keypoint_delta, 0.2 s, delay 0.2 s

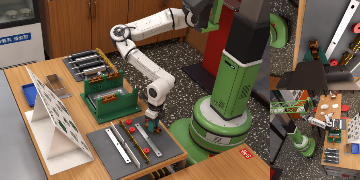R 155 1099 1141, 0 100 0, -57 0 -82, 25. Base. Camera 1953, 4 61 79, 100 -6 0

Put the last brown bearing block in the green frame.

R492403509484501480515501520 B500500500
